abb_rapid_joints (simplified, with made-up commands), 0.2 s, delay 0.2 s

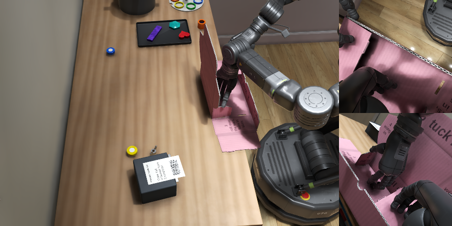R joints 42 44 -50 127 32 -65 35, 448 -90 876, 22 14 -97, 82 51 26, 38, tips 15 20 124, 21 72 125, 4 73 125, -13 68 122, -28 70 109. L joints 82 18 -85 79 77 -82 -48, 522 64 844, 26 49 -83, 21 81 55, 92, tips 15 11 123, 19 -93 128, 4 -99 125, -13 -97 122, -28 -97 106. Torso joints 258. Base. Camera 783 905 1836, -5 -62 -78, -100 7 0
T_ROB_R: MoveAbsJ [41.8,43.7,-50.0,127.2,31.8,-64.8,34.9], v10, fine, tool0;
T_ROB_R: g_MoveTo 37.6;
T_ROB_R: Set_thumb [14.9,20.0,124.4];
T_ROB_R: Set_index [20.9,72.2,125.2];
T_ROB_R: Set_middle [3.6,73.1,125.3];
T_ROB_R: Set_ring [-12.6,67.7,121.6];
T_ROB_R: Set_little [-27.7,70.4,109.1];
T_ROB_L: MoveAbsJ [82.0,17.7,-84.6,78.8,77.1,-82.2,-48.3], v10, fine, tool0;
T_ROB_L: g_MoveTo 91.8;
T_ROB_L: Set_thumb [14.9,10.9,123.2];
T_ROB_L: Set_index [19.1,-92.6,127.7];
T_ROB_L: Set_middle [4.2,-99.3,125.4];
T_ROB_L: Set_ring [-12.6,-96.8,121.8];
T_ROB_L: Set_little [-27.9,-97.2,106.0];
Set_torso [258.0];
Set_base [0.0,0.0,0.0];

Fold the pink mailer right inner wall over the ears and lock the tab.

T_ROB_R: MoveAbsJ [52.0,43.6,-55.0,116.2,59.6,-63.3,10.9], v300, fine, tool0;
T_ROB_R: g_MoveTo 43.3;
T_ROB_R: Set_thumb [15.1,17.4,124.4];
T_ROB_R: Set_index [20.9,74.6,125.2];
T_ROB_R: Set_middle [3.6,75.1,125.0];
T_ROB_R: Set_ring [-12.5,78.0,121.2];
T_ROB_R: Set_little [-27.7,77.6,109.1];
T_ROB_L: MoveAbsJ [81.4,18.2,-84.9,79.5,76.3,-81.4,-47.2], v30, fine, tool0;
T_ROB_L: g_MoveTo 92.8;
T_ROB_L: Set_thumb [15.2,7.2,124.2];
T_ROB_L: Set_index [20.9,-102.1,125.2];
T_ROB_L: Set_middle [4.3,-100.4,125.3];
T_ROB_L: Set_ring [-12.7,-97.2,121.9];
T_ROB_L: Set_little [-28.2,-97.9,105.7];
